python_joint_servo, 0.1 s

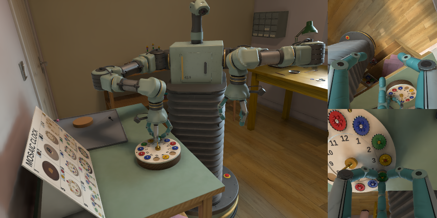R joints 86 35 -92 115 -128 106 41, 439 -136 845, 0 0 -100, -100 -9 0, 23, tips 0 -20 132, 18 9 132, -17 8 133. L joints 104 45 -94 122 -114 108 68, 410 189 947, 0 0 -100, 90 44 0, 80, tips 0 48 147, 42 -24 147, -41 -24 146. Torso joints 295. Base. Camera 1308 112 1368, -89 -22 -39, -21 97 -6
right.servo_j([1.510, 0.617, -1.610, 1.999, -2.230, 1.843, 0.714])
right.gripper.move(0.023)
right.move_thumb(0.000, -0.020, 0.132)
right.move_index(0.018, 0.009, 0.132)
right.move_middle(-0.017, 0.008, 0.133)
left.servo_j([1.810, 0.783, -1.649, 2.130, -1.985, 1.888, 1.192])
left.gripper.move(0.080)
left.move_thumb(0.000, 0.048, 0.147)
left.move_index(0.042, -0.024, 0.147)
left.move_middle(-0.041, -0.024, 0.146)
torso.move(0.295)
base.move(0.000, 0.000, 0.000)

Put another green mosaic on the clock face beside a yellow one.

right.servo_j([1.497, 0.616, -1.617, 1.996, -2.239, 1.832, 0.711])
right.gripper.move(0.008)
right.move_thumb(0.000, -0.018, 0.131)
right.move_index(0.013, 0.007, 0.130)
right.move_middle(-0.012, 0.006, 0.130)
left.move_thumb(0.000, 0.048, 0.146)
left.move_index(0.041, -0.024, 0.147)
left.move_middle(-0.041, -0.023, 0.146)
